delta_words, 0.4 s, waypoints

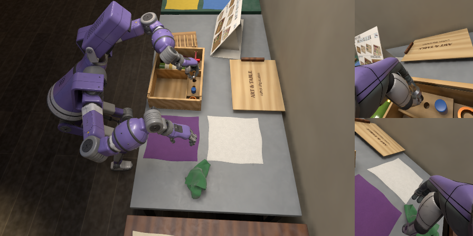R -24 1019 573, 0 100 0, 99 0 10, 60, tips 15 9 124, 21 84 125, 4 84 125, -12 85 122. L 43 1076 1009, 15 98 -10, -83 7 -56, 9, tips 15 -31 124, 15 -64 125, 7 -45 63, -10 -42 56. Base. Camera 1202, -4 83 56, 100 4 0

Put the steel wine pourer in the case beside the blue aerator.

R right 0 open 1t500500500i500499500m500500500r500499500 L down 33 tipaway 0 close 9t501486496i503514496m500500500r500501501 B500500500
